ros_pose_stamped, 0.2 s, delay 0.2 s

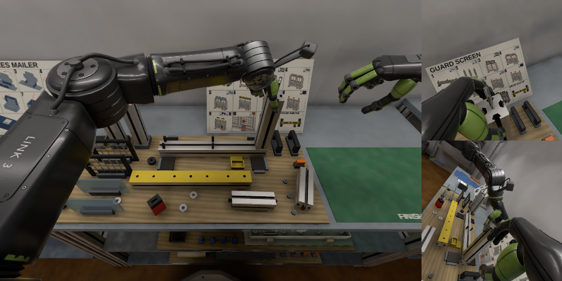R 465 -341 344, 12 32 -94, 32 88 34, 46, tips 15 16 124, 23 77 125, 6 77 125, -10 40 66, -21 39 59. L 570 -188 269, 0 -42 -91, -100 2 -1, 55, tips 15 -11 124, 24 -82 125, 6 -81 125, -10 -40 63, -22 -40 56. Base. Head 0 49. Camera 102 -4 625, 66 0 -75, 0 -100 0
right_pose: {position: {x: 0.4649, y: -0.3413, z: 0.3443}, orientation: {x: 0.172, y: 0.970, z: 0.171, w: 0.031}}
right_gripper: {position: 0.0458}
right_thumb: {thumb_x: 0.0149, thumb_y: 0.0164, thumb_z: 0.1242}
right_index: {index_x: 0.0235, index_y: 0.0771, index_z: 0.1251}
right_middle: {middle_x: 0.0059, middle_y: 0.0773, middle_z: 0.1252}
right_ring: {ring_x: -0.0100, ring_y: 0.0400, ring_z: 0.0664}
right_little: {little_x: -0.0213, little_y: 0.0389, little_z: 0.0594}
left_pose: {position: {x: 0.5700, y: -0.1878, z: 0.2691}, orientation: {x: 0.683, y: -0.698, z: 0.153, w: 0.152}}
left_gripper: {position: 0.0554}
left_thumb: {thumb_x: 0.0151, thumb_y: -0.0112, thumb_z: 0.1242}
left_index: {index_x: 0.0237, index_y: -0.0818, index_z: 0.1252}
left_middle: {middle_x: 0.0059, middle_y: -0.0815, middle_z: 0.1248}
left_ring: {ring_x: -0.0102, ring_y: -0.0405, ring_z: 0.0626}
left_little: {little_x: -0.0216, little_y: -0.0397, little_z: 0.0565}
base: {forward: 0.0000, left: 0.0000, turn_left: 0.000}
head: {pan: 0.000, tilt: 0.849}

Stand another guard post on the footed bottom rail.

right_pose: {position: {x: 0.4647, y: -0.3419, z: 0.3443}, orientation: {x: 0.172, y: 0.970, z: 0.171, w: 0.031}}
right_gripper: {position: 0.0462}
right_thumb: {thumb_x: 0.0147, thumb_y: 0.0160, thumb_z: 0.1241}
right_index: {index_x: 0.0235, index_y: 0.0764, index_z: 0.1252}
right_middle: {middle_x: 0.0060, middle_y: 0.0775, middle_z: 0.1249}
right_ring: {ring_x: -0.0096, ring_y: 0.0401, ring_z: 0.0664}
right_little: {little_x: -0.0211, little_y: 0.0389, little_z: 0.0593}
left_pose: {position: {x: 0.5669, y: -0.1492, z: 0.3105}, orientation: {x: 0.683, y: -0.698, z: 0.153, w: 0.152}}
left_gripper: {position: 0.0581}
left_thumb: {thumb_x: 0.0150, thumb_y: -0.0101, thumb_z: 0.1242}
left_index: {index_x: 0.0234, index_y: -0.0834, index_z: 0.1252}
left_middle: {middle_x: 0.0059, middle_y: -0.0830, middle_z: 0.1248}
left_ring: {ring_x: -0.0102, ring_y: -0.0405, ring_z: 0.0646}
left_little: {little_x: -0.0220, little_y: -0.0402, little_z: 0.0576}
base: {forward: -0.0002, left: -0.0001, turn_left: 0.000}
